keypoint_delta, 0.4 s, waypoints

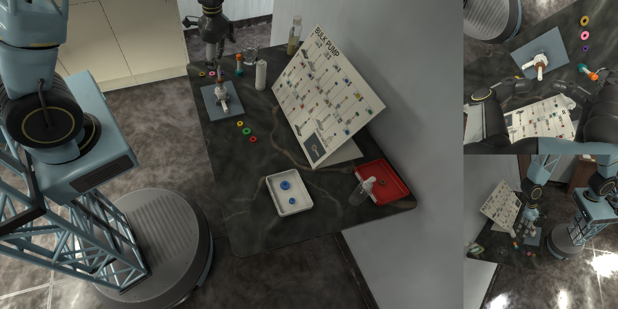R -76 607 800, 0 100 0, 24 0 97, 32, tips 0 -29 158, 30 124 157, 0 27 160, -30 122 159. Camera 1551, -3 83 55, 100 4 0

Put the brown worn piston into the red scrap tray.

R501574500499501496501501504t500500500i500500500m500500500r500503497
